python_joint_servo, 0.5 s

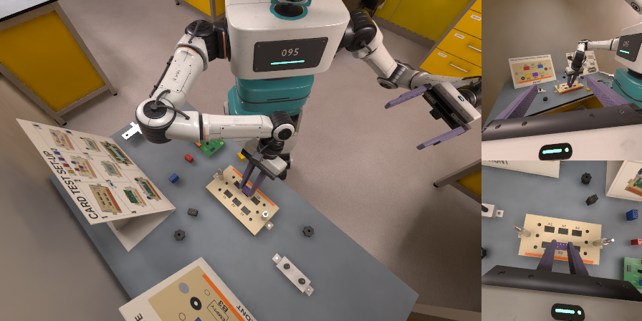R joints 91 26 -100 116 -109 102 142, 424 -150 69, 27 -34 -90, -79 -62 0, 29. L joints -3 50 34 107 -46 88 -50, 374 289 282, 26 -96 -11, -96 -27 10, 128. Torso joints 371. Base. Camera 682 -212 754, -47 7 -88, 13 99 1
right.servo_j([1.590, 0.448, -1.740, 2.029, -1.902, 1.780, 2.483])
right.gripper.move(0.029)
left.servo_j([-0.052, 0.869, 0.593, 1.876, -0.808, 1.531, -0.867])
left.gripper.move(0.128)
torso.move(0.371)
base.move(0.000, 0.000, 0.000)

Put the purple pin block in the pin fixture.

right.servo_j([1.558, 0.434, -1.770, 2.012, -1.936, 1.767, 2.480])
right.gripper.move(0.024)
